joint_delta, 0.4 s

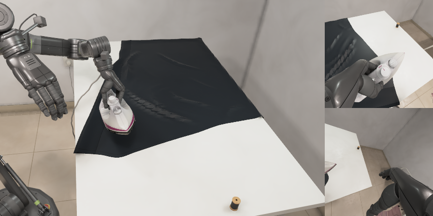R joints 120 9 -85 83 -98 92 -106, 484 51 378, 0 0 -100, 100 0 0, 96, tips 15 -12 123, 21 106 124, 4 106 125, -13 107 122, -28 104 102. L joints 27 65 -7 116 71 -89 83, 434 336 170, 5 -61 -79, -72 -57 40, 0, tips 16 -40 121, 25 -53 121, 5 -45 120, -12 -53 119, -27 -75 109. Torso joints 323. Camera 1043 -325 854, -39 69 -61, 84 54 8

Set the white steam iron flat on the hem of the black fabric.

R500501500501500500500500 L424587539430647433386501t505467481i495515494m500505497r501504498l500501500
